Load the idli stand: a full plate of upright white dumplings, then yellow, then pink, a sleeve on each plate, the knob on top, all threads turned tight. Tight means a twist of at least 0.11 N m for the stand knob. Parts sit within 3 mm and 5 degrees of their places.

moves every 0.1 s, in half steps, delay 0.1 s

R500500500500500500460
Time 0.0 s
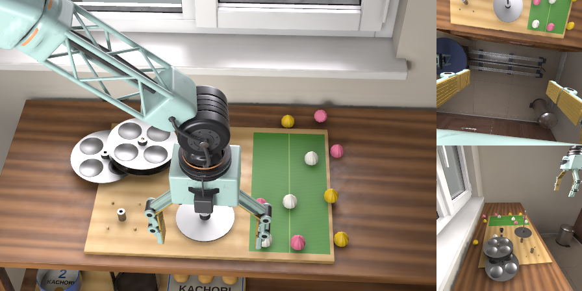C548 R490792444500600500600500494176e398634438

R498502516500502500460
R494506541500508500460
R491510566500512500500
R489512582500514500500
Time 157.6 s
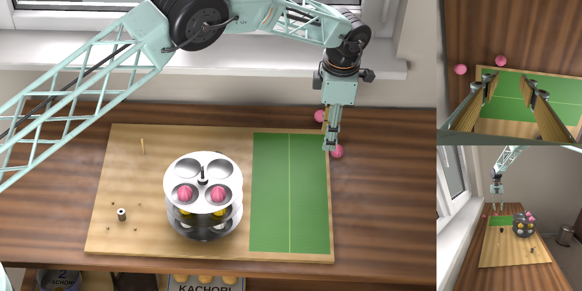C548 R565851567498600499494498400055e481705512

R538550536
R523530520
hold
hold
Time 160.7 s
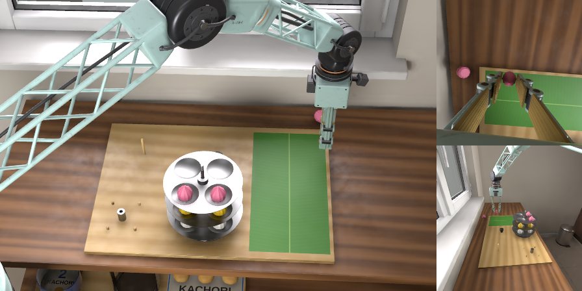C548 R561853569502600501488501401037e478702513

R410442467496514505500
R408448463496514505500
R406452462496516505500
R403454463498516506500
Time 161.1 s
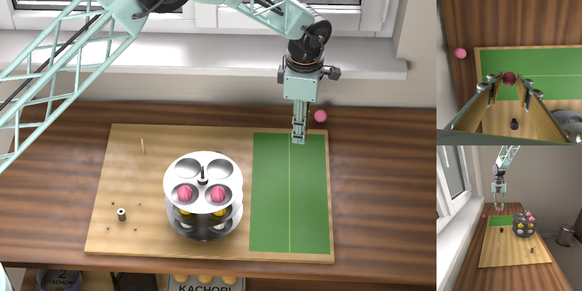C548 R542840562502600501478502402037e467679509

R403458463498516506500
R404462461496516505500
R404464458496518505500
R402466457496518505500
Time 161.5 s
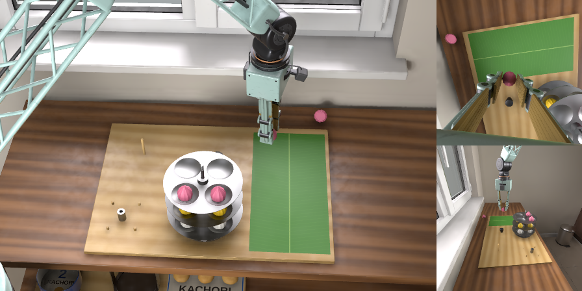C548 R521831554502600502466502406037e454660504

R402472454498518506500
R401478451498516506500
R402486447496516505500
R403492445496518505500
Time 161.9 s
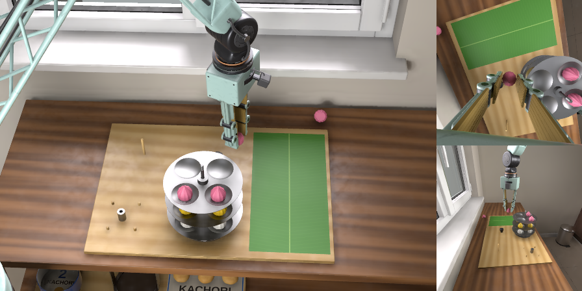C548 R500825544502600502454503411037e442646498

R409500447498518506500
R416504445498514506500
R430506450496512505500
R446508459496510505500
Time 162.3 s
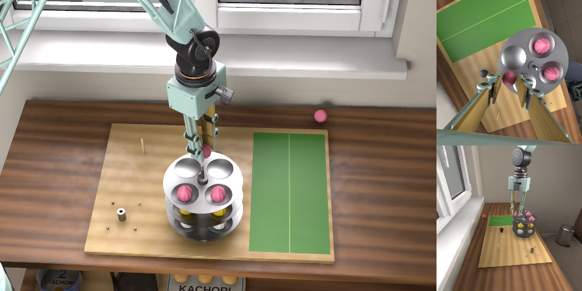C548 R481824532502600502444503417037e433637494

R471506476496506505500
hold
hold
hold
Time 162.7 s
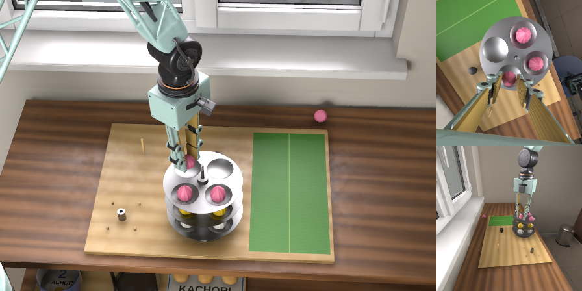C548 R473825526501600501440501420037e431635492

hold
R498514499
R497526500
R499526502
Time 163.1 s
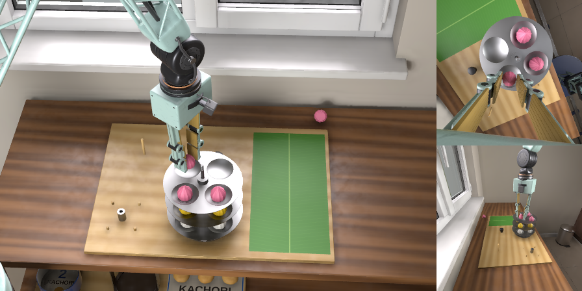C548 R473826527500600500440500420037e432636493

R500516500500500500517
hold
hold
hold
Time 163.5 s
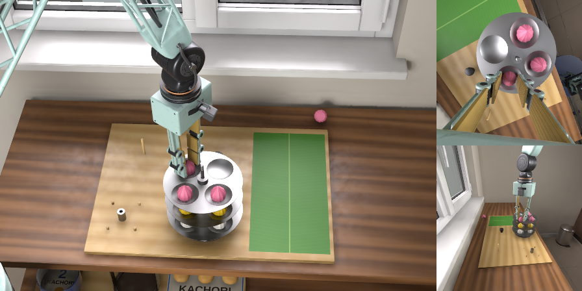C548 R473830527500600500440500420046e434639495

hold
hold
R500482500
R500462500500498500500
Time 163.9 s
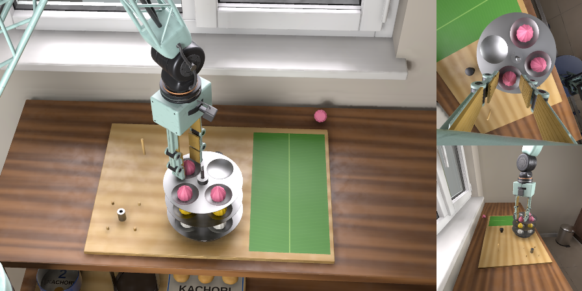C548 R473830527500600500440500420054e434639495

R503452502500484500500
R508458506500470500500
R518468516500464500500
R528474523500462500500
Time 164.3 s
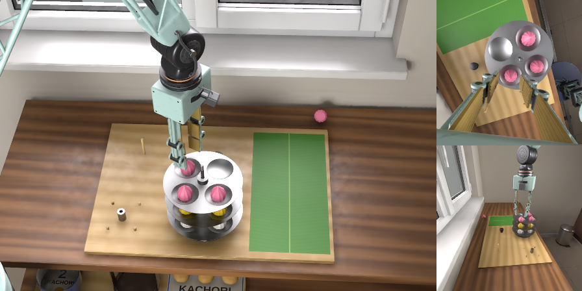C548 R474820528500600500452500412054e429633491

R538486533499462502500
R546496539499462502500
R552506544500462500500
R557512547501462498500
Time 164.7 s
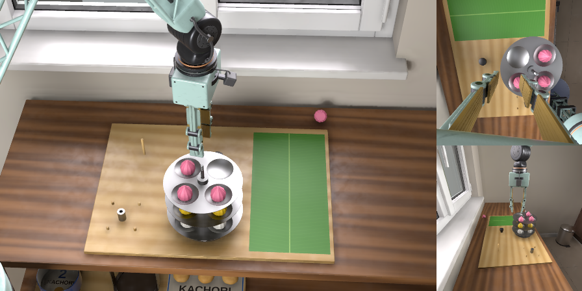C548 R483818535499600499480499402054e431635492

R563516549501464498500
R566520552502464497500
R569524551502462497500
R571524553502462497500
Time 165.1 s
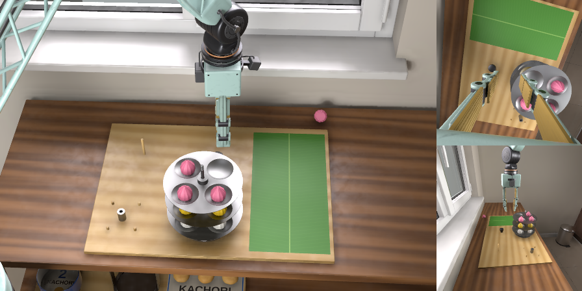C548 R497821546499600499508499400054e439644499

R574528555504464498500
R572530554504464498500
R573532552502462497500
R577532555502462497500
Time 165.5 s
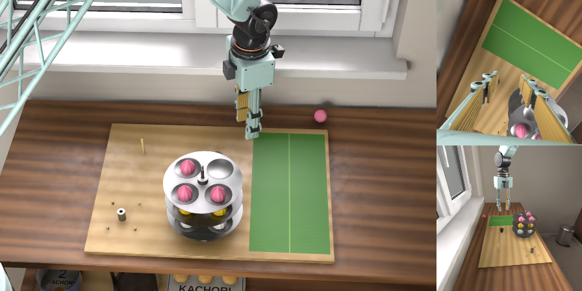C548 R512827557498600499536500407054e448656506

R577534555504464495500
R575534553504464495500
R572534554504462495500
R572534554504462495500
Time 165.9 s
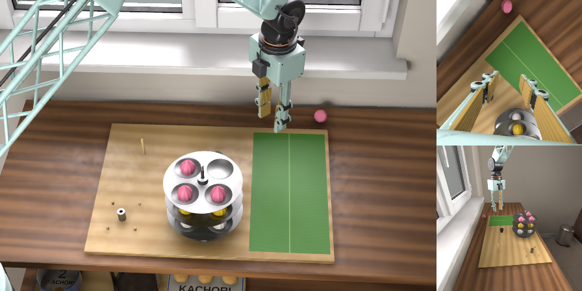C548 R528834569498600499561500421054e458671513

R572536551504464495500
R572538551504464495500
R570538550504462495500
R567536547505462496500
